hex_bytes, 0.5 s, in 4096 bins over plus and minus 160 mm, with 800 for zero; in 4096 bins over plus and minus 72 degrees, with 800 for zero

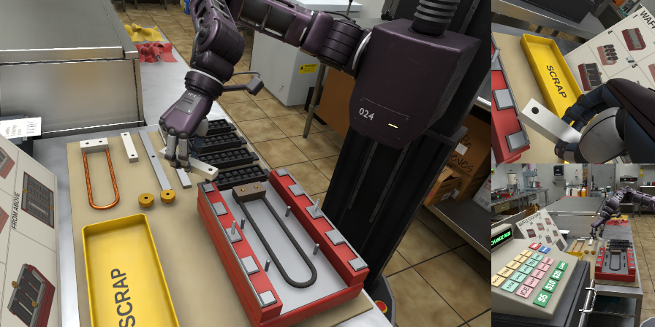R -61 348 460, 0 100 -4, -51 -4 -86, 15, tips 12 24 104, 21 51 106, 5 52 105, -8 35 47, -18 35 43. Base. Camera 484, 7 60 80, 99 -11 0

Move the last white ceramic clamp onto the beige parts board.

2E37B0A718007E6AD3FEE800800800800800800800800800800800800800800800800800800
